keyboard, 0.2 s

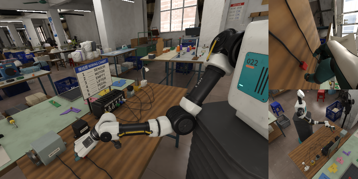R -299 520 405, -49 79 37, -60 0 -80, 36, tips 15 12 125, 15 81 125, 6 44 74, -10 40 66, -22 40 59. Base. Camera 563, -4 43 90, 100 9 0

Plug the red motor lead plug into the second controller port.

> a2 f9 w4 q3 x18 thumb 0 7 0 index 0 -8 0
